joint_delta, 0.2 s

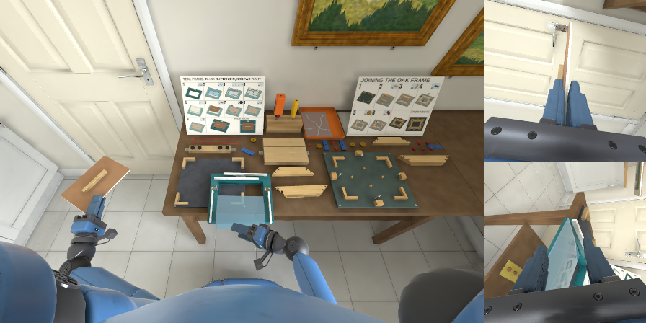R joints -16 -26 105 65 -49 7, 338 13 68, 39 81 -44, 16 41 90, 50. L joints 67 -10 96 92 -62 -4, 414 501 180, 100 9 -1, -1 -1 -100, 10. Torso joints 711. Base. Head 0 55. Camera 102 0 856, 57 0 -82, 0 -100 0

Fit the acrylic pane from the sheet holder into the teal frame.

R437553566268397711500 L500500499503500497490 B500500500 E499500
